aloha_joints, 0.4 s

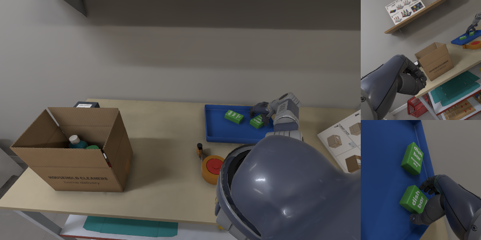R joints 84 70 -32 13 64 -53 -87, 275 -853 34, -6 -33 -94, 98 -18 0, 70, tips 15 5 124, 21 89 125, 4 90 125, -13 90 122, -27 91 108. L joints 84 76 -51 83 131 -95 -41, 397 341 353, 9 -50 -86, -51 72 -47, 0, tips 15 -41 123, 21 -51 125, 5 -50 125, -13 -51 122, -28 -53 109. Torso joints 611. Base. Head -45 41. Camera 92 -61 631, 53 -54 -65, -71 -70 0
[1.464, 1.322, -0.884, 1.455, 2.292, -1.664, -0.723, 0.00, 0.015, -0.041, 0.123, 0.021, -0.051, 0.125, 0.005, -0.050, 0.125, -0.013, -0.051, 0.122, -0.028, -0.053, 0.109, 1.470, 1.225, -0.560, 0.225, 1.122, -0.933, -1.525, 0.73, 0.015, 0.005, 0.124, 0.021, 0.089, 0.125, 0.004, 0.090, 0.125, -0.013, 0.090, 0.122, -0.027, 0.091, 0.108, 0.611, 0.000, 0.000, 0.000, -0.791, 0.711]

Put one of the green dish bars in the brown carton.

[1.464, 1.322, -0.884, 1.456, 2.292, -1.663, -0.722, 0.00, 0.015, -0.043, 0.123, 0.021, -0.048, 0.124, 0.005, -0.048, 0.124, -0.013, -0.051, 0.122, -0.028, -0.053, 0.109, 1.453, 1.233, -0.544, 0.170, 1.135, -0.907, -1.568, 0.38, 0.015, 0.018, 0.124, 0.021, 0.076, 0.125, 0.004, 0.075, 0.125, -0.013, 0.077, 0.122, -0.027, 0.079, 0.109, 0.611, 0.000, 0.000, 0.000, -0.789, 0.711]
